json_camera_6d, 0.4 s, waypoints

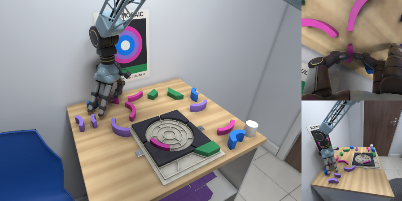R -170 -8 830, 1 83 56, -49 49 -72, 8, tips 0 -20 158, 30 112 167, 0 11 160, -30 111 168. Base. Camera 470, -1 -84 -55
{"arm": {"position": [-0.170, -0.008, 0.830], "rotation": [0.870, 0.269, -0.414, -0.493, 0.486, -0.721], "gripper": 0.008, "thumb": [0.000, -0.020, 0.158], "index": [0.030, 0.112, 0.167], "middle": [0.000, 0.011, 0.160], "ring": [-0.030, 0.111, 0.168]}, "base": [0.000, 0.000, 0.000]}

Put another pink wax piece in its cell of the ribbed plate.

{"arm": {"position": [-0.168, -0.034, 0.811], "rotation": [0.856, 0.282, -0.432, -0.516, 0.480, -0.709], "gripper": 0.000, "thumb": [0.000, -0.015, 0.156], "index": [0.030, 0.106, 0.171], "middle": [0.000, 0.006, 0.158], "ring": [-0.030, 0.110, 0.168]}, "base": [0.000, 0.000, 0.000]}
